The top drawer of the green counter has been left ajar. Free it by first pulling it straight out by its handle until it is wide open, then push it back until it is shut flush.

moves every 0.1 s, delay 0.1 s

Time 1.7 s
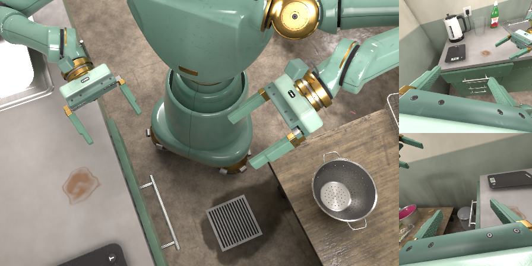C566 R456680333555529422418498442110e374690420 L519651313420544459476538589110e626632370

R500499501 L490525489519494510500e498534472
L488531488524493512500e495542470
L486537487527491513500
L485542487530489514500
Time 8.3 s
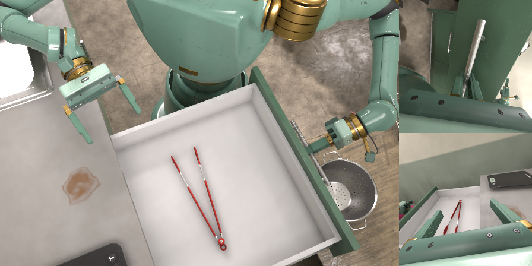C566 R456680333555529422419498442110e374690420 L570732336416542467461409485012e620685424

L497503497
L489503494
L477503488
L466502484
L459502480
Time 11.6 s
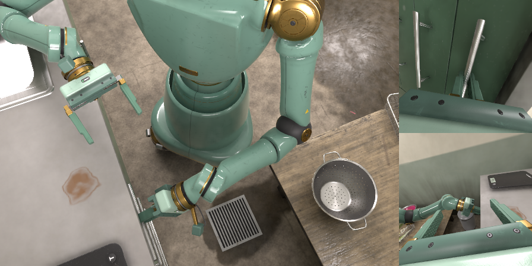C566 R456680333555529422419498442110e374690420 L462733291416542465461409483012e564724353

R500500500
L497500500499500500519
L498500500
L499500500499500500520
L502499501
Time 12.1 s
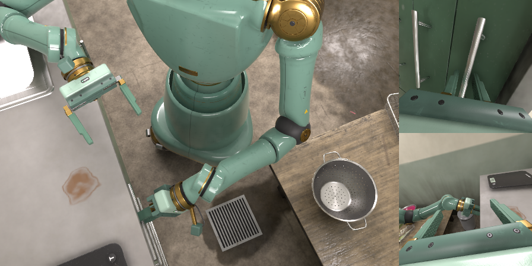C566 R456680333555529422418498442110e374690420 L461733291416542465461409484037e563725353

R500499501 L503498501
L507496503
L514493506500500500505
R501500500 L526487511
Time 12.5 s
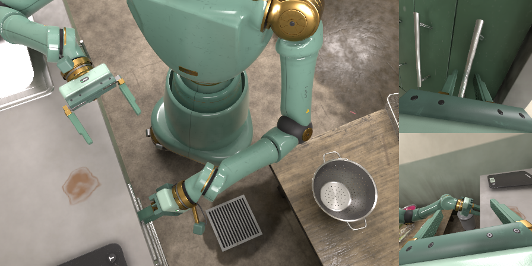C566 R456680333555529422419498442110e374690421 L464731292416542465461409484042e567725354

L536482514500500500524
L543479516
L545477518501500500533
L541479517
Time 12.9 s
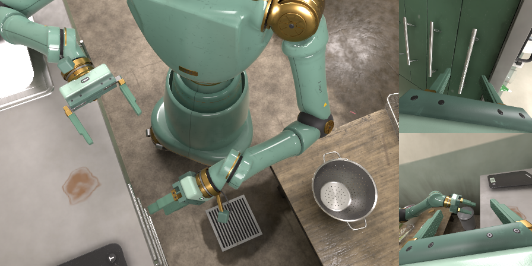C566 R456680333555529422419498442110e374690420 L481723299417543465461410484096e583722358

L535482514500500501514
L525487510
L516492506
L508496503
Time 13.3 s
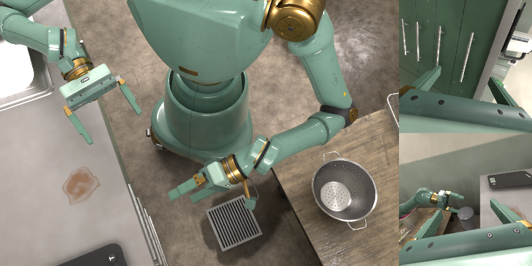C566 R456680333555529422419498442110e374690420 L492717304416542465461409484110e594718362

hold
hold
hold
hold
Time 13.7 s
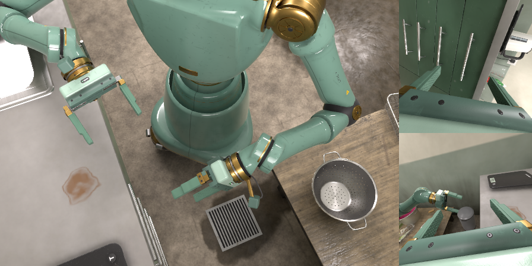C566 R456680333555529422419498442110e374690420 L493717304416542465461409484110e595717362

hold
hold
hold
hold
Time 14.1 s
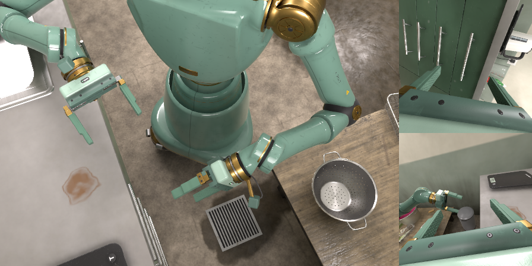C566 R456680333555529422419498442110e374690420 L493717304416542465461409484110e595717362

hold
hold
hold
hold
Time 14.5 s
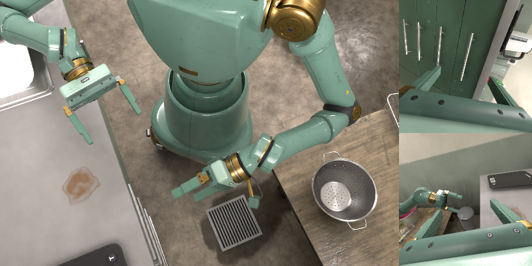C566 R456680333555529422419498442110e374690420 L493717304416542465461409484110e595717362

done
